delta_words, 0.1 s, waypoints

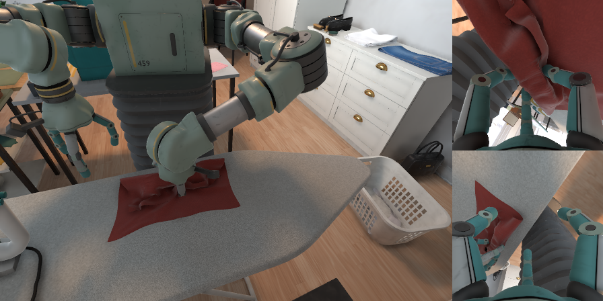R -321 373 412, 0 100 0, -30 0 95, 109, tips 0 -63 147, 54 32 147, -54 31 147. L -126 470 443, -16 84 52, 25 54 -80, 46, tips 0 36 147, 22 -17 145, -23 -17 145. Base. Camera 1394, 1 66 75, 100 -1 0

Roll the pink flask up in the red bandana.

R right 0 cw 1 open 1t500500500i500500500m500500500 L right 5 near 20 tipaway 11 tipleft 3 open 21t500509500i516494501m483494501 B500500500
